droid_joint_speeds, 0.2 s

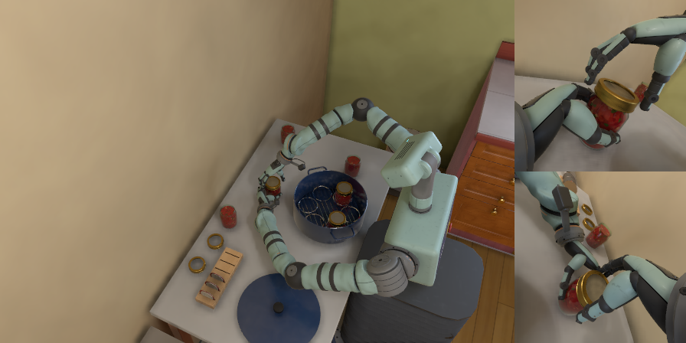R joints 102 53 -98 86 107 -39 20, 606 -94 933, 1 0 -100, 71 71 1, 76, tips 12 -5 105, 18 84 105, 4 84 105. L joints 65 23 -60 60 138 -23 7, 607 -95 880, -23 -92 -33, -97 24 0, 60, tips 13 -5 104, 18 -76 105, 3 -77 105. Torso joints 218. Base. Camera 105 937 2345, 32 -57 -76, -90 -44 -4

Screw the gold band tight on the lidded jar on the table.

[0.18, -0.03, -0.27, 0.04, -0.15, 0.16, 0.37, 0.21, 0.000, 0.035, 0.000, 0.000, -0.045, 0.000, 0.000, -0.039, 0.000, 0.00, 0.01, 0.00, 0.01, 0.00, 0.00, 0.00, 0.45, 0.000, 0.000, 0.000, 0.000, 0.000, 0.000, 0.000, 0.000, 0.000, -0.001, 0.000, 0.000, 0.00]
